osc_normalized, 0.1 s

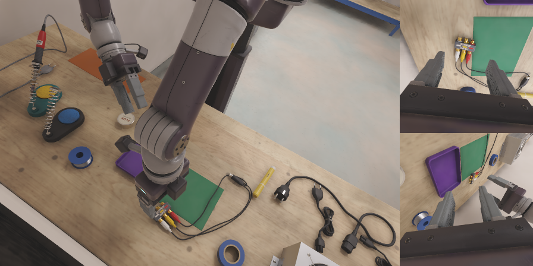R 449 9 137, 33 73 -60, -18 67 72, 44. L 591 203 97, 2 8 -100, -98 18 -1, 74. Camera 749 288 588, -58 -17 -79, -50 85 18

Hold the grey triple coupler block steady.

[0.002, 0.005, -0.002, -0.002, -0.002, 0.008, 0.06, 0.002, 0.002, -0.007, 0.000, 0.000, 0.000, -0.57]
